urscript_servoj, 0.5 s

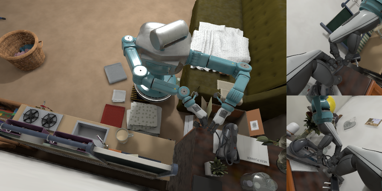R joints 126 -24 -91 60 21 -41 84, 650 337 874, 49 51 -71, 55 46 70, 1, tips 17 36 126, 22 53 126, 5 52 124. L joints -23 98 70 108 91 -47 6, 654 378 870, 37 -8 -93, -86 34 -37, 27, tips 15 -26 124, 21 -67 125, 4 -68 125. Torso joints 7. Camera 1023 14 1798, -46 -6 -89, -23 97 5
servoj([2.1986, -0.4112, -1.5891, 1.0539, 0.3643, -0.7198, 1.4611]) # right
rq_move(252) # right
set_thumb([0.017, 0.036, 0.126]) # right
set_index([0.022, 0.053, 0.126]) # right
set_middle([0.005, 0.052, 0.124]) # right
servoj([-0.4043, 1.7063, 1.2152, 1.8826, 1.5954, -0.8281, 0.1111]) # left
rq_move(184) # left
set_thumb([0.015, -0.026, 0.124]) # left
set_index([0.021, -0.067, 0.125]) # left
set_middle([0.004, -0.068, 0.125]) # left
set_torso([0.007])

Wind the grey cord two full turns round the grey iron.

servoj([2.1992, -0.4095, -1.5889, 1.0564, 0.3654, -0.7187, 1.4601]) # right
rq_move(255) # right
set_thumb([0.019, 0.070, 0.111]) # right
set_index([0.018, 0.029, 0.115]) # right
set_middle([0.005, 0.048, 0.121]) # right
servoj([-0.4038, 1.7065, 1.2154, 1.8819, 1.5968, -0.8293, 0.1092]) # left
rq_move(215) # left
set_thumb([0.015, -0.031, 0.124]) # left
set_index([0.021, -0.060, 0.125]) # left
set_middle([0.004, -0.061, 0.125]) # left
